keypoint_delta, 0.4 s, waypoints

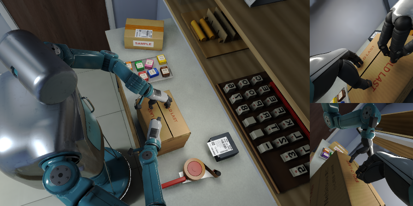R 41 928 408, 14 82 55, 18 -57 80, 0, tips 14 44 123, 22 52 126, 4 52 125. L 59 934 507, 1 100 0, -99 1 -14, 57, tips 15 -11 124, 21 -85 125, 4 -81 124. Base. Camera 1161, 4 87 49, 100 -4 0

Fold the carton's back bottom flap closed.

R535482425519529440520486523t501472502i499526500m500526501 L501514500493500499502501501t500500500i500503500m499496502 B500500500
